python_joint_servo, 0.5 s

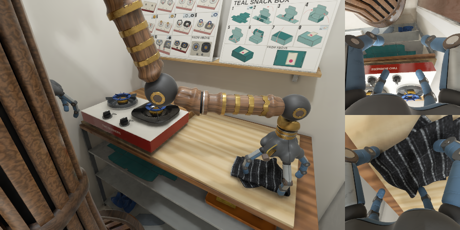R joints 46 15 47 80 -9 -88 -91, 155 -793 848, 3 -4 -100, 100 -3 3, 142, tips 0 -80 178, 98 0 175, 0 81 178, -90 0 177. L joints -2 -39 -13 140 -5 -94 -66, 268 138 983, 12 -7 -99, -22 97 -10, 120, tips 0 70 179, 69 0 179, 0 -69 179, -69 0 179. Torso joints 616. Base. Camera -374 -473 1362, 88 11 -47, 12 -99 -1
right.servo_j([0.807, 0.265, 0.828, 1.396, -0.164, -1.536, -1.593])
right.gripper.move(0.142)
right.move_thumb(0.000, -0.080, 0.178)
right.move_index(0.098, 0.000, 0.175)
right.move_middle(0.000, 0.081, 0.178)
right.move_ring(-0.090, 0.000, 0.177)
left.servo_j([-0.035, -0.684, -0.223, 2.443, -0.092, -1.637, -1.154])
left.gripper.move(0.120)
left.move_thumb(0.000, 0.070, 0.179)
left.move_index(0.069, 0.000, 0.179)
left.move_middle(0.000, -0.069, 0.179)
left.move_ring(-0.069, 0.000, 0.179)
torso.move(0.616)
base.move(0.000, 0.000, 0.000)

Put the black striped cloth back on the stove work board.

right.servo_j([0.796, 0.261, 0.820, 1.492, -0.161, -1.627, -1.590])
right.gripper.move(0.138)
right.move_thumb(0.000, -0.082, 0.179)
right.move_index(0.087, 0.000, 0.179)
right.move_middle(0.000, 0.080, 0.179)
right.move_ring(-0.081, 0.000, 0.179)
left.move_middle(0.000, -0.070, 0.179)
left.move_ring(-0.070, 0.000, 0.179)
